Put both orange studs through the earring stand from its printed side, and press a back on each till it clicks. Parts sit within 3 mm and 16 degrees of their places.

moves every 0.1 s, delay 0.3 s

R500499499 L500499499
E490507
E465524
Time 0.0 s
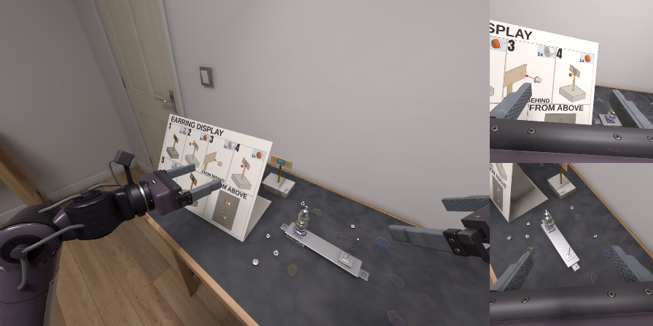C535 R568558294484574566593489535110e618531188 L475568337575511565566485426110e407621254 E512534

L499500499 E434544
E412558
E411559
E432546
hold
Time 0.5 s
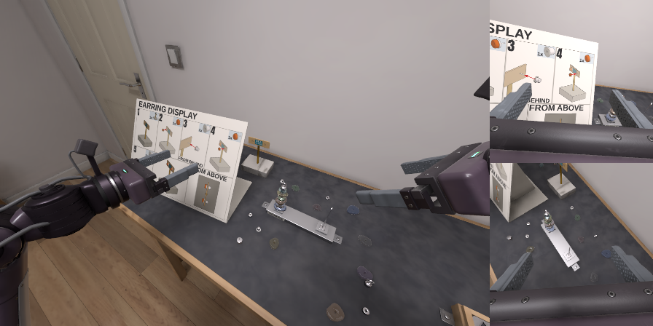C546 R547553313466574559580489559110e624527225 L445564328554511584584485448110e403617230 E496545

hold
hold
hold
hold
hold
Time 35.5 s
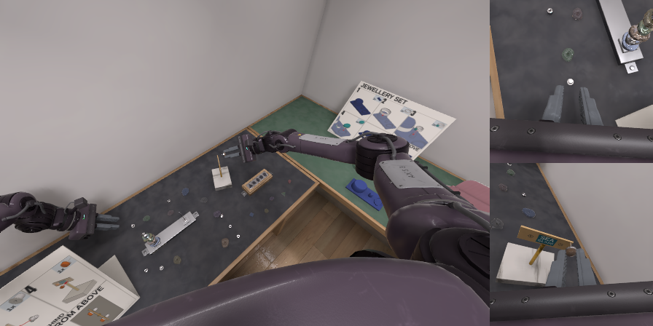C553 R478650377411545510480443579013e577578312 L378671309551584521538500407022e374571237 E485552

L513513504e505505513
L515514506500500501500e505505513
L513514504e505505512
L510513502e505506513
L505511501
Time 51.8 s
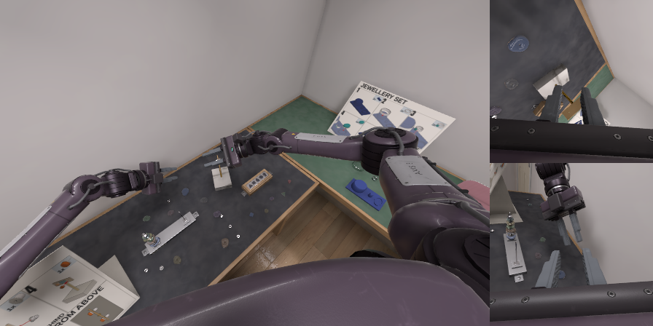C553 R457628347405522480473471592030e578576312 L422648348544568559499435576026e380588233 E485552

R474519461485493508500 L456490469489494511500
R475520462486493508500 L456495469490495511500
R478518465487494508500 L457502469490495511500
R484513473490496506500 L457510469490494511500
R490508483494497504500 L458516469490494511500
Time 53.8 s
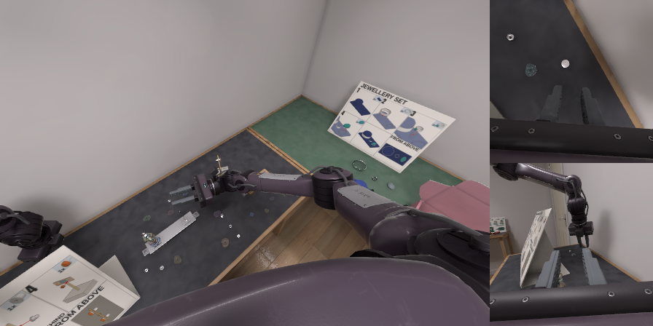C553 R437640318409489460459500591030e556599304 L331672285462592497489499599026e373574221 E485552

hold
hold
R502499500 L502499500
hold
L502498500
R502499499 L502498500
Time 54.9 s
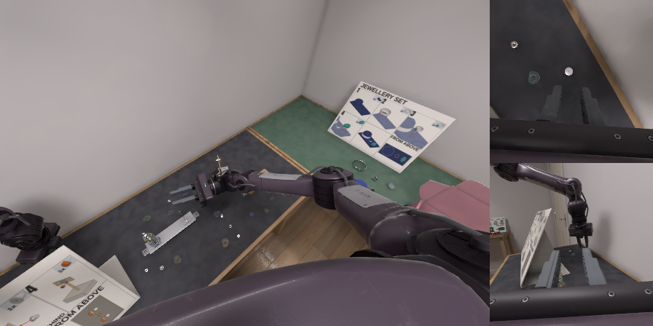C553 R437640318409489460459500591030e556599304 L330672285460592495488500599026e373574222 E485552

L484511495
L484513495500500501500
L486514495
L491512496
L496509498
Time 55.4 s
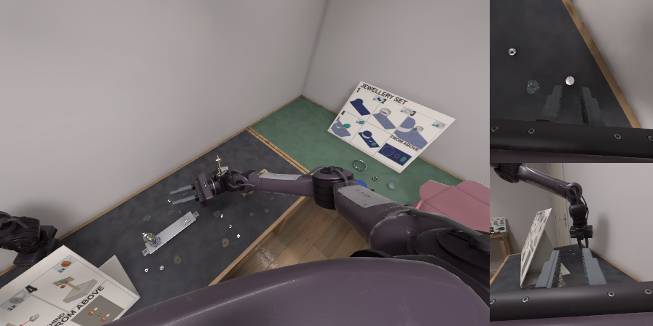C553 R437640318409489460459500591030e556599304 L323678283460591495488500599026e374577224 E485552

L499508498
L501507499
L501504499
L501502499
hold
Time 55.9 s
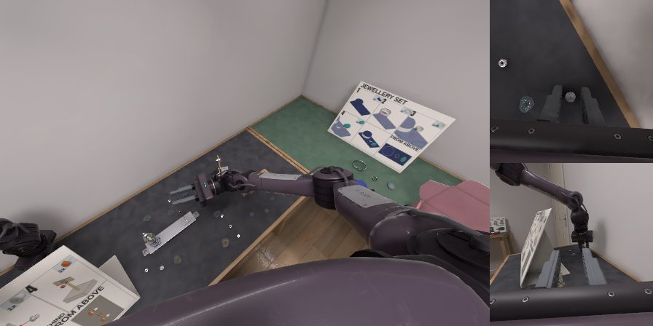C553 R437640318409489460459500591030e556599304 L320684282460591495488500599026e376581227 E485552

hold
L502499499500500500474
hold
hold
hold
hold
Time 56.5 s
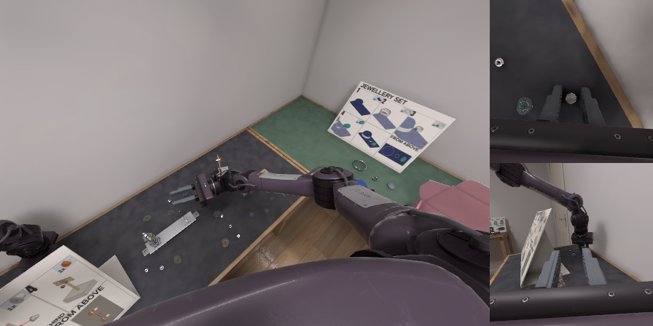C553 R437640318409489460459500591030e556599304 L320685282460591495488500599026e376581227 E485552

hold
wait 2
R498499498 L501493499
R494498496 L502487499
R491497494 L506481502501501499500
R490496493500500501500 L513476505502503499500
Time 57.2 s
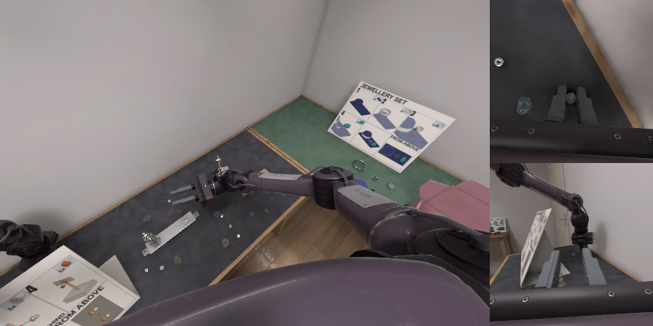C553 R436640318409489460459500591030e555599304 L320684282460591495488500599014e376581227 E485552

R491497494 L524476511504505497500
R494498495 L535479517506507495500
R497498497 L542480522507509495500
L547482524508510494500
L548483524508511494500
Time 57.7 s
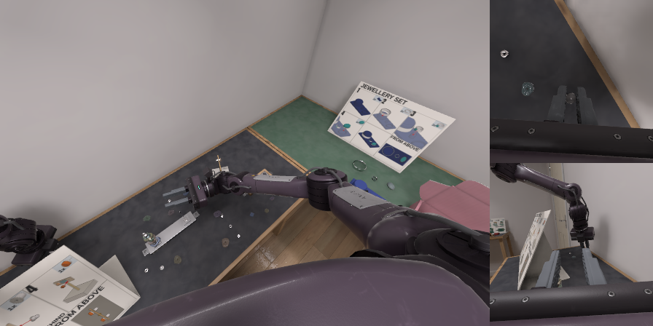C553 R431639315409488460459500591030e552599304 L332672289465593505497493600014e373573220 E485552

L548482525508511494500
L548482525509510493500
L548483524509511493500
L547482524508511494500
L548481523508511494500
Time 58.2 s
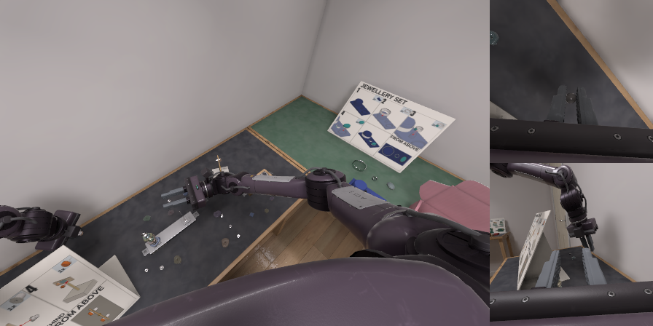C553 R431639315409488460459500591030e551599303 L356664301477594524513479597014e371568215 E485552

L548481520509511493500
L547480516509511493500
L545479510509512493500
L544478504510513493500
L544477501511514492500
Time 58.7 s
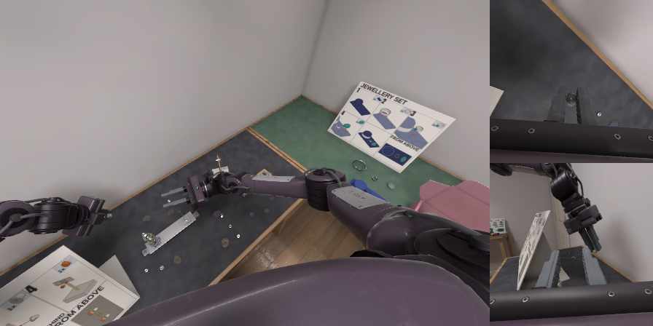C553 R430639315409488460459500591030e551599303 L382654313496591542530461587014e371567213 E485552

L544476500511514492500
L544476500511514492500
L543476499510513492500
L541477499510513492500
L539479499509512493500
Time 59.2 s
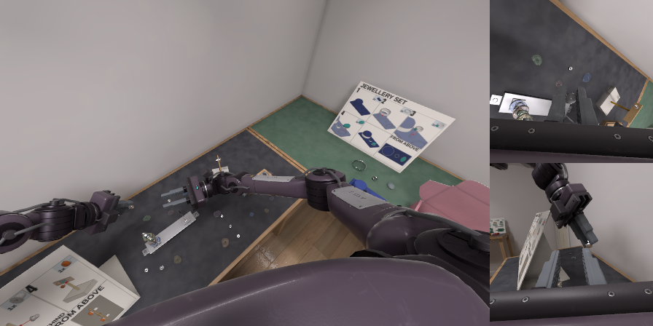C553 R430639315409488460459500591030e551599304 L406641315521579557543440568014e370559208 E485552

L530484499507509495500
L519489499505506497500
L509495499
hold
L502499499
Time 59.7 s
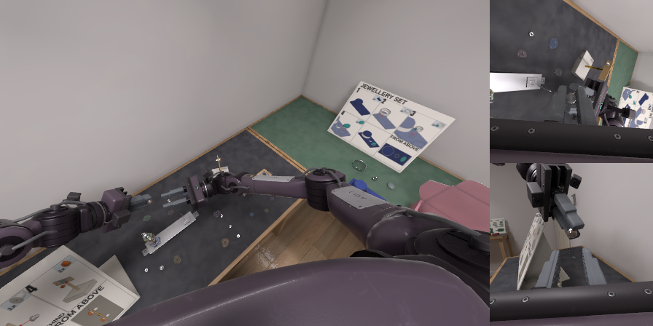C553 R430639315409488460459500591030e551599304 L423631314541567562547427549014e370555206 E485552

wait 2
R500497498
R498495497
R496493497
R495491496
R494491495500501500500
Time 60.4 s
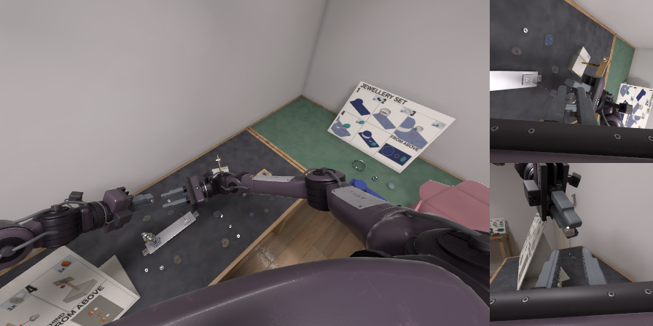C553 R430638315409488460459500591030e551599304 L424631314541567562547426549014e370556206 E485552

R494491496
R495493497
R496494497
R498496497
R499497498
